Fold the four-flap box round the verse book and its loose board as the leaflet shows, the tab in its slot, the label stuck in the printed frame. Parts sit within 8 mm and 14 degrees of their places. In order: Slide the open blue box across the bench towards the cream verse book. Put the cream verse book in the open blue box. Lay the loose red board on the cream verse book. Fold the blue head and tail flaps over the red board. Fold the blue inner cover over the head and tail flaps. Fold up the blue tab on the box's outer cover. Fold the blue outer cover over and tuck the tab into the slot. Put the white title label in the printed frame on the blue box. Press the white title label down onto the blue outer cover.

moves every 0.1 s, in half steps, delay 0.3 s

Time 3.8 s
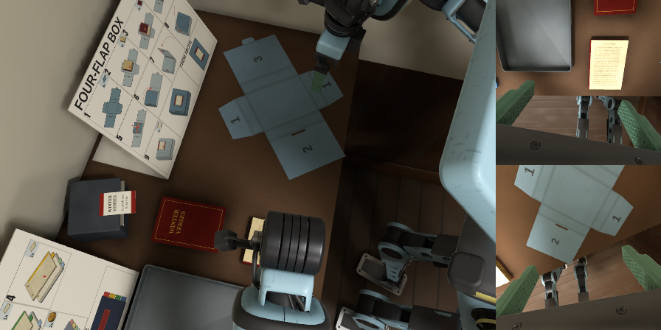C568 R549681378500600500543500590110e606659418 L518680276501600500543500590110e516658207

hold
B500502498
B501508492
B503516483
B504524476
B505529472
B505530470
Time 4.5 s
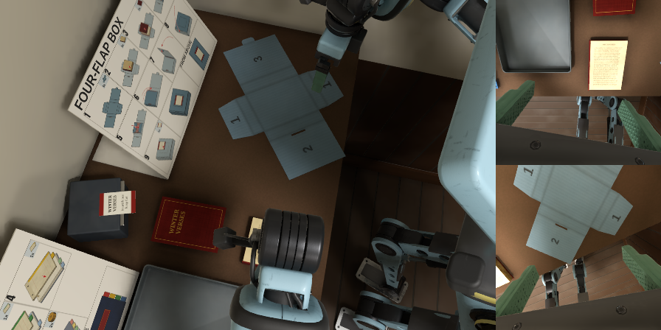C568 R550681378500600499545500589110e607659417 L517679276500600499545500589110e514658207

B505529471
B505527473
B504522478
B502515485
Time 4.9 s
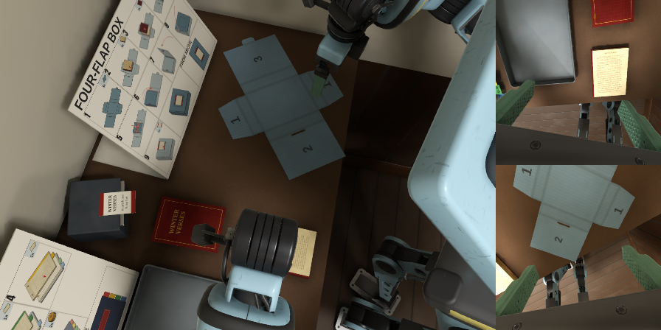C568 R550681374500600500553500585110e612659407 L508680276500600500553500585110e498658208

B501506493
hold
hold
hold
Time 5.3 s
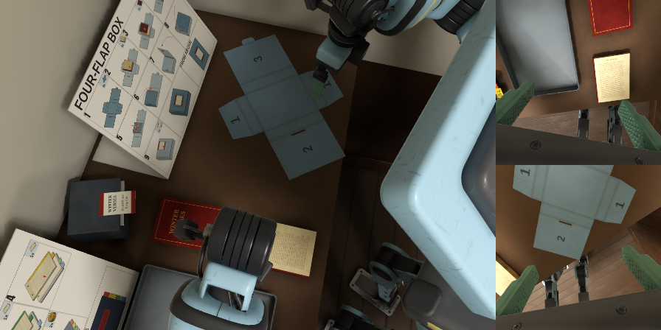C568 R550681372500600500557500582110e614659403 L503680277501600500557500582110e490658209

hold
hold
hold
R472512487464512504500e512496504 L523530514500492500500e499490498
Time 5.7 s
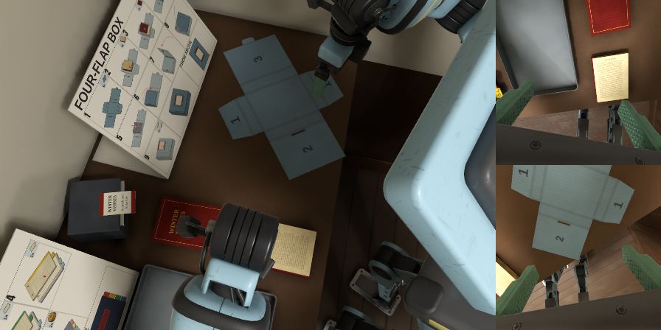C568 R551681373500600500557500582110e614659403 L504680277500600500557500582110e490658210

R442522476430526510500e519508507 L548562526500484500500e498478501
R428518480422536515500e515538505 L556574531500480500500e499480513
R421512485421540518500e510560501 L556572531500480500500e496500527
R416510492423544521500 L556572531502482499500e494522535
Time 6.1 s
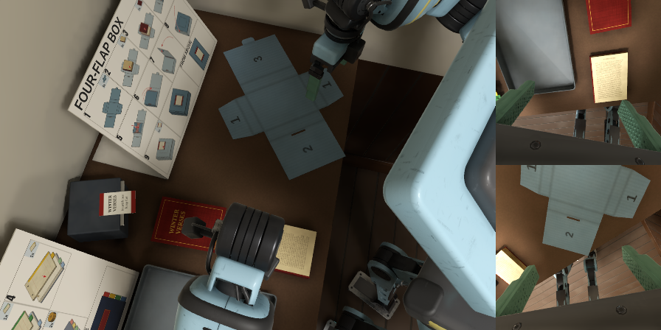C568 R545684370496597475564522573110e616659404 L509686280500600499553500585110e490656210

R413510502429548522500 L556572531502480499500
R414516511431554523500 L556572531502480499500
R415526517433560522500 L556572531502482499500
R424534523439564520500 L553570530500482500500
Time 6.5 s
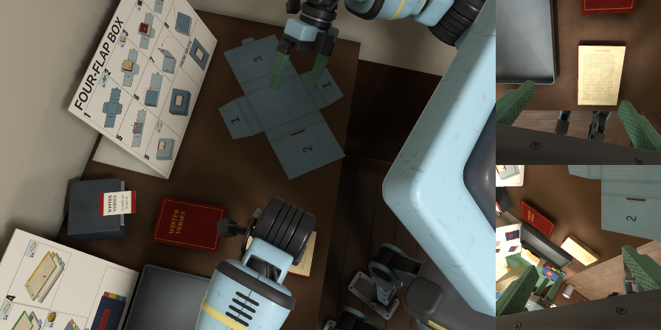C568 R529686368472572436574559533110e617669403 L519700286500600500541500591110e489657215

R435538528443566518500 L549566528500482500500
R447540532442568516500 L533540517502488499500
R459540536444568513500 L510512505
R473532536449564507500 L500500500
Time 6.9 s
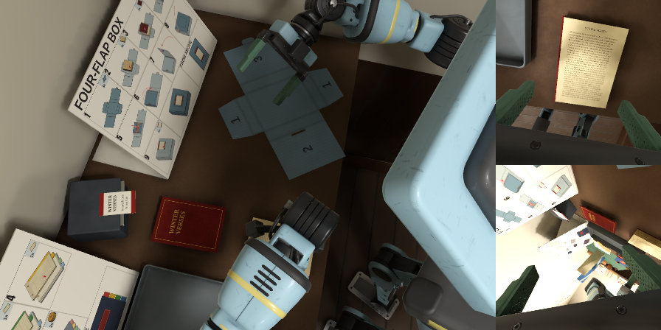C568 R510693373428527436561569461110e625692399 L532718293500600499526501597110e490668230

R485524536454558503500
R491518534461550502500 L500500500
R495512529467538500500e507436536
R499506527471532500500e496434534
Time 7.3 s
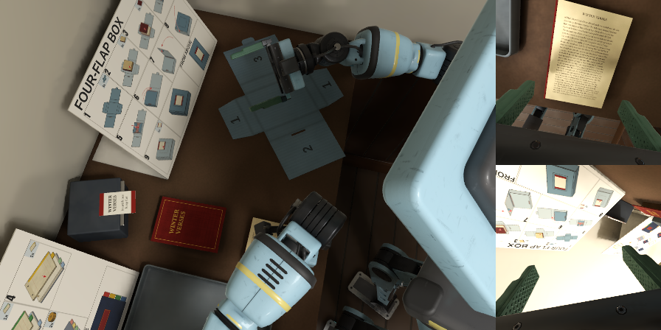C568 R504699380406505466531551420110e632702395 L534720294500600500524500597110e490670231

R500512529475530497500e491448523
R500512529475530497500
R497506533463538495500
R497510535452546488500
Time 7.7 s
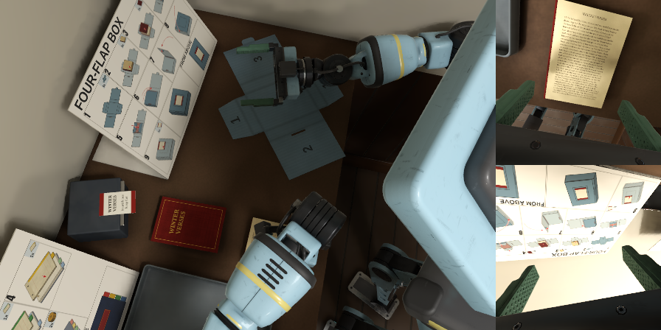C568 R503702386400500494506529404110e634692401 L534720294500600500524500597110e490670231

R497510535446550483500
R496512531443552478500
R499514517443550470500
R504514502446546464500
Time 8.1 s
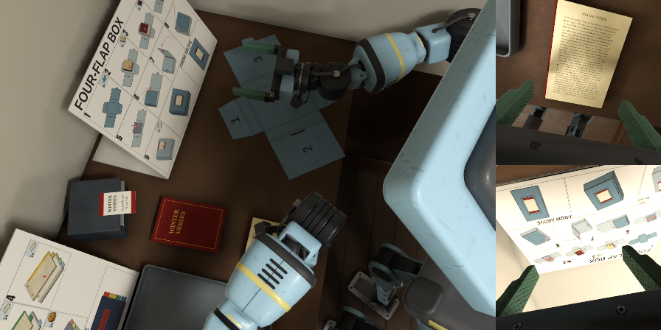C568 R503704394403509523476499403110e630685403 L534720294500600500524500597110e490670231

R509514492450542456500
R520518487453538442500e432466480
R532522487454534432500
R543530496455526427500
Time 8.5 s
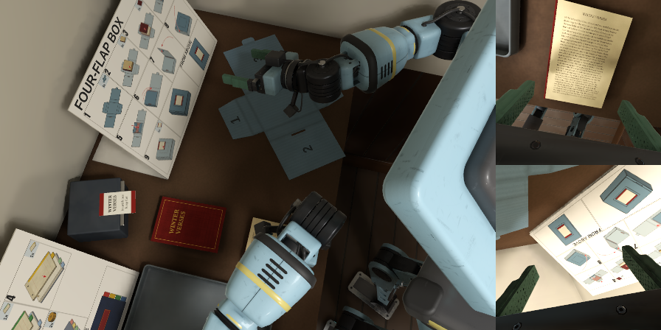C568 R504708396427550546436472428110e615677401 L534720294500600500524500597110e490670231

R549536509456520428500
R550544522453514438500
R548548531450510449500
R546546534451508461500
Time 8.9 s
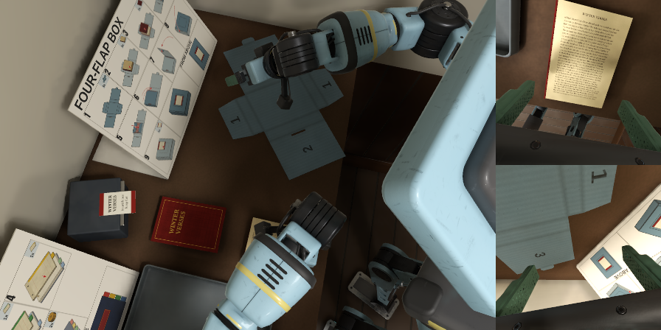C568 R511713395467588535415489449110e605671397 L534720294500600500524500597110e490670231

R542544532450510475500e482502488
R538540533453510483500e484498486
R525524524470508491500
R509510511488504496500
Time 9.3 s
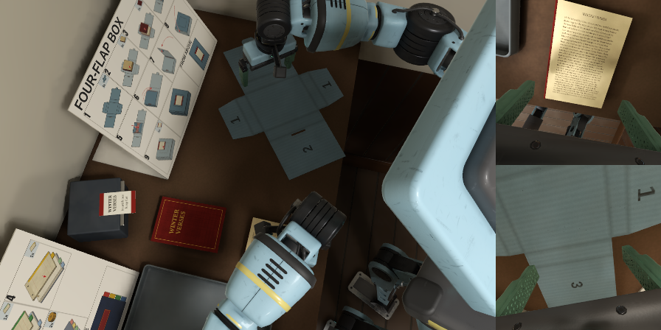C568 R522723402503600500410502457110e597671392 L534720294500600500524500597110e490670231

hold
hold
hold
hold
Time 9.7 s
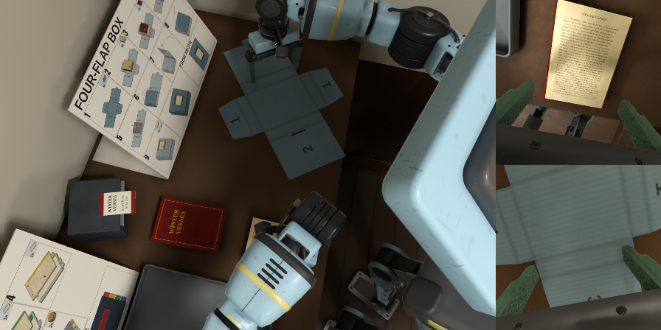C568 R526728405508598480408500461110e594671390 L534720294500600500524500597110e490670231

hold
R501500502
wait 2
R501524497500498500500 L473522506
R498544494500496500500 L450544511500498500500e501512480
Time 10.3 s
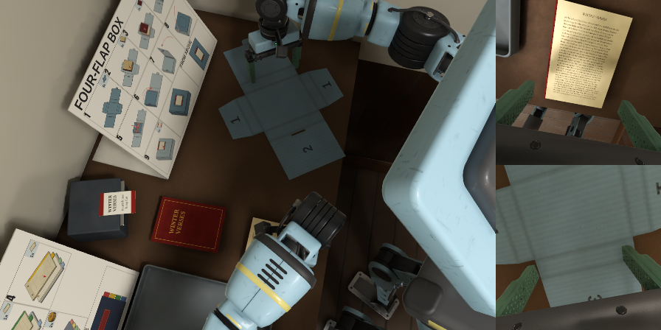C568 R526728406508598481408500461110e594671390 L534720294500600500524500597110e490670231

R498544494 L457552511
R498528497 L476546506
R502520499 L491542504
R500514500 L498538501
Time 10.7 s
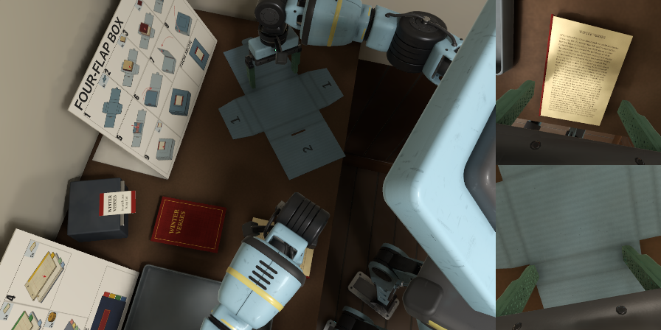C568 R526734405509598481409500459110e594673389 L527726295500600500523500597110e490671228

R500514500 L500522500
L498508501500498500500
hold
L499500503500500500486
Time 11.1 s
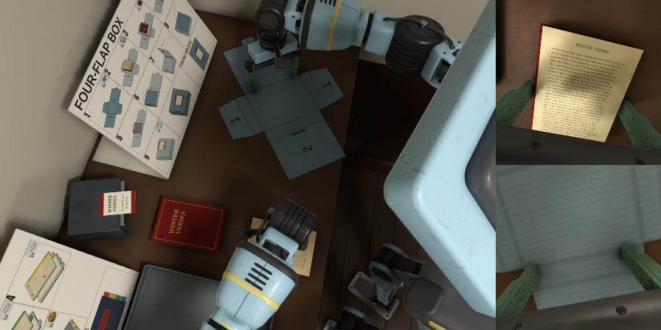C568 R526736405509598481409500459110e593675388 L525735296500600500523500597110e491676227

hold
hold
hold
hold
